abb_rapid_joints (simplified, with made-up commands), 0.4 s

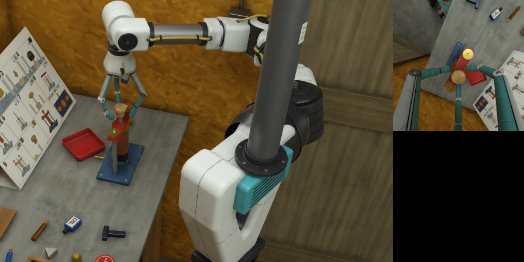R joints 74 50 -75 110 81 -96 32, 557 -235 1028, 0 0 -100, 90 44 0, 48, tips 0 -30 200, 27 15 200, -26 15 199. Torso joints 467. Base. Camera -365 636 2078, 45 -60 -66, -76 -65 8
MoveAbsJ [74.2,50.3,-75.1,109.9,81.2,-95.8,32.0], v10, fine, tool0;
g_MoveTo 48.1;
Set_thumb [0.0,-30.4,199.8];
Set_index [26.7,15.1,199.8];
Set_middle [-26.5,15.0,199.4];
Set_torso [467.1];
Set_base [0.0,0.0,0.0];

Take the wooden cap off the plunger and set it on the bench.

g_MoveTo 30.8;
Set_thumb [0.0,-19.4,199.8];
Set_index [17.8,9.9,199.8];
Set_middle [-19.5,11.4,199.4];
Set_base [0.0,0.1,0.0];
